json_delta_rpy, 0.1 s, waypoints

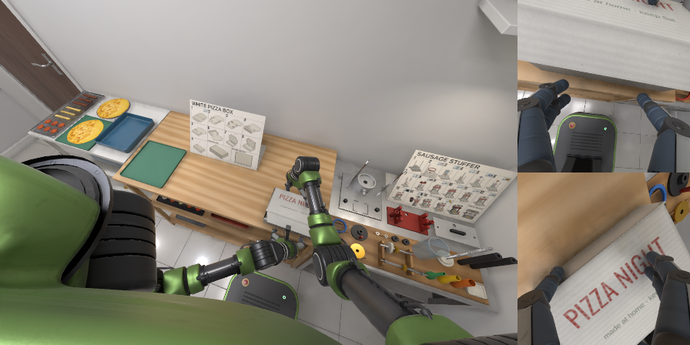R 542 -28 907, -21 -30 -93, -45 -81 36, 117, tips 0 -68 145, 12 67 147, -12 67 146. L 347 -26 898, 59 -1 -81, 5 -100 5, 97, tips 0 58 146, 12 -57 147, -12 -56 147. Base. Camera 100 23 1737, 52 17 -84, 32 -95 0

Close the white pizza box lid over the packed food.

{"right": {"position": {"x": -0.7, "y": 0.1, "z": -0.7}, "rotation": {"roll": 0.4, "pitch": -0.1, "yaw": 0.6}, "grip": 0.92, "thumb": {"thumb_x": 0.0, "thumb_y": -0.7, "thumb_z": 0.1}, "index": {"index_x": 0.0, "index_y": -0.1, "index_z": 0.1}, "middle": {"middle_x": 0.0, "middle_y": -0.8, "middle_z": 0.3}}, "left": {"position": {"x": -4.4, "y": -0.5, "z": 23.3}, "rotation": {"roll": 0.8, "pitch": 13.0, "yaw": -0.1}, "thumb": {"thumb_x": 0.0, "thumb_y": 0.3, "thumb_z": 0.2}, "index": {"index_x": 0.0, "index_y": 0.7, "index_z": 0.0}, "middle": {"middle_x": 0.0, "middle_y": -0.4, "middle_z": 0.0}}, "base": {"forward": 0.0, "left": 0.1, "turn_left": 0.0}}
